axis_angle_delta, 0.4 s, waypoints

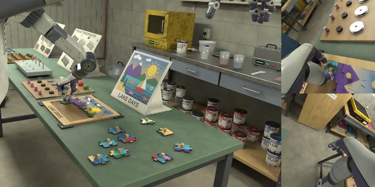R 607 -14 469, 0 0 -100, 100 0 0, 96, tips 15 -12 123, 21 106 124, 4 106 125, -13 107 122, -28 104 102. L 261 711 26, -2 3 -100, 90 -44 -3, 1, tips 15 -34 124, 16 -57 126, 7 -44 66, -10 -42 59, -21 -41 53. Camera 247 -568 478, 27 91 -31, 96 -26 7

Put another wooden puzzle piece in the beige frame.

right position: 0.0 0.0 0.0
left position: 0.0 0.0 0.0; rotation: -0.15 0.97 0.17 0.1; gripper: 1.1; thumb: 0.0 0.8 0.0; index: -0.1 -0.9 0.0; middle: 0.0 0.0 0.0; ring: 0.0 0.0 0.0; little: 0.0 0.0 0.1
